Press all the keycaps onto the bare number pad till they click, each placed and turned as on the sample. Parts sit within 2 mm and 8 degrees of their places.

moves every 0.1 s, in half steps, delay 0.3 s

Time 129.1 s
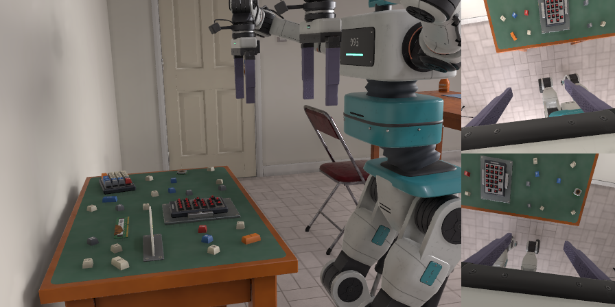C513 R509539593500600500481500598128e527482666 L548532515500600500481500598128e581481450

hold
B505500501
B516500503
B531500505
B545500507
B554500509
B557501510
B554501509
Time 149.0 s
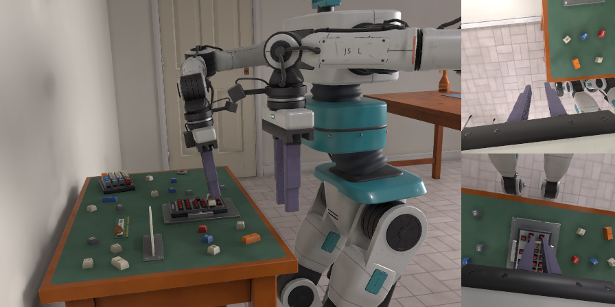C513 R487589530515599502518500402016e477512603 L522570449500600500476500597033e594505430

hold
hold
hold
R497500501499500502500
R489494499496500516500
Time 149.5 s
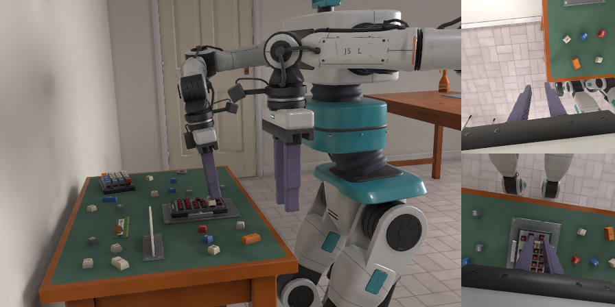C513 R487590530514599503518500402022e477512602 L522570449500600500476500597033e594505430

R482490496495500529500
R488490496496500521500
hold
R498500499499500502500
R500500500500500500478
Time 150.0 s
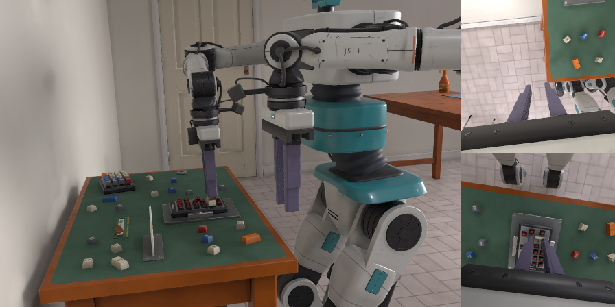C513 R484589529501600500518500402022e477509603 L522570449500600500476500597033e594505430

hold
hold
hold
hold
hold
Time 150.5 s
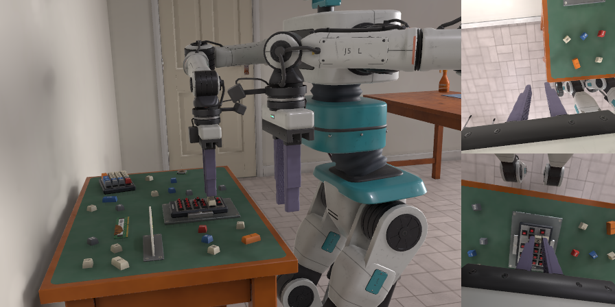C513 R484588529500600500518500402007e477508603 L522570449500600500476500597033e594505430

R500502500
R500506500
R500510500
R500514500
R500516500
R500518500
R500524500
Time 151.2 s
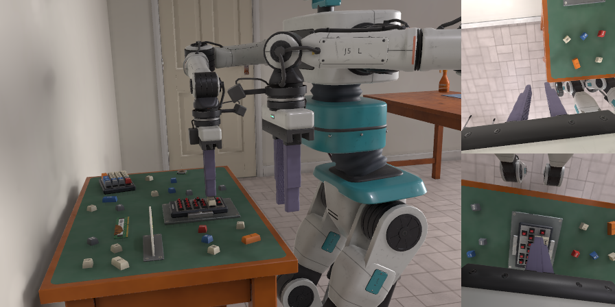C513 R484590529500600500518500402000e477509603 L522570449500600500476500597033e594505430

R500524500
R500526500
hold
hold
R500504500
R499486506500496500531
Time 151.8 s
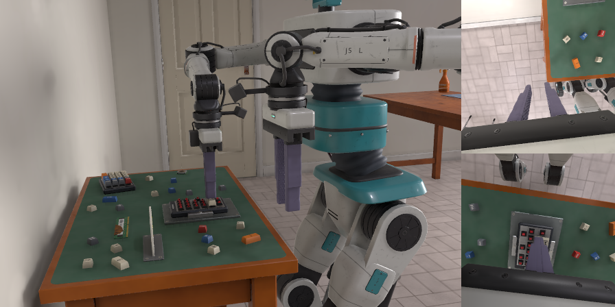C513 R484591529500600500518500402000e477509602 L522570449500600500476500597033e594504430

R498476535499474497500
R496474570499450497500
R494484602502432496500
R493492622503422495500
R494494629504420496500
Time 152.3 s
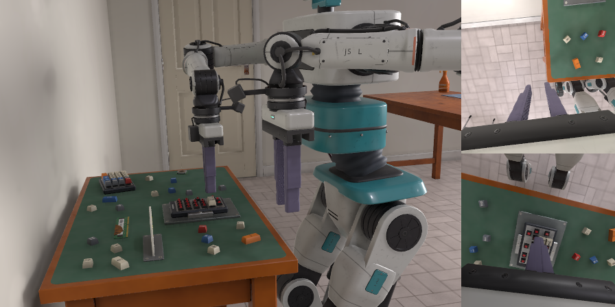C513 R484587534501600500531500405004e476508606 L522570449500600500476500597033e594505430

R493494631506418496500e508482609
R493496631506418496500e517478609
R490500631506418496500
R490504631508418497500
R490508631507418499500
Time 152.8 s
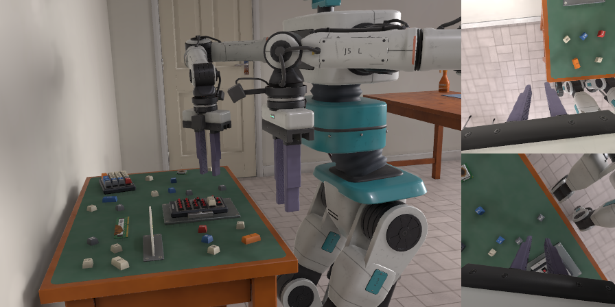C513 R482585567502600504587500450031e475504635 L522570449500600500476500597033e594505430

R491510630507418499500
R489512629508420502500
R489512629508420502500
R489512624506420501500
R491514603505432503500
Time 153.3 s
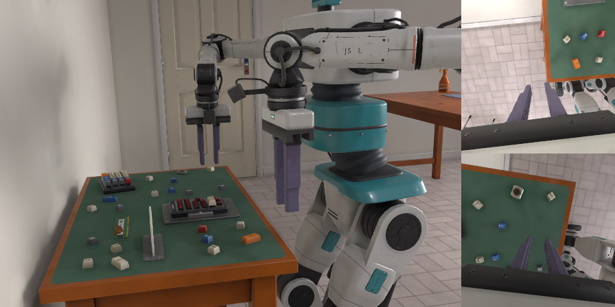C513 R480587603497600509597501525031e487502667 L522570449500600500476500597033e594504430

R493514577505446503500
R495514547504464502500
R495512522504480502500
R498508508502490501500
hold
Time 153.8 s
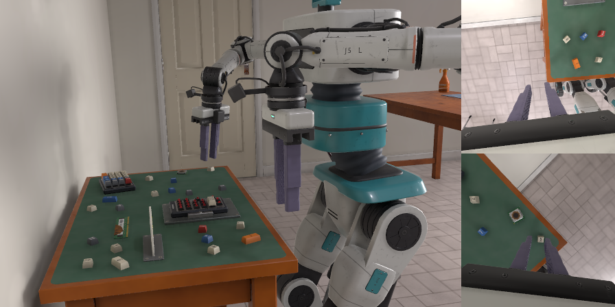C513 R478590630489599508564501577031e512504691 L522570449500600500476500597033e594504430

hold
hold
R500516500501504498495
R500530500501506498500
R500530500
R498522499
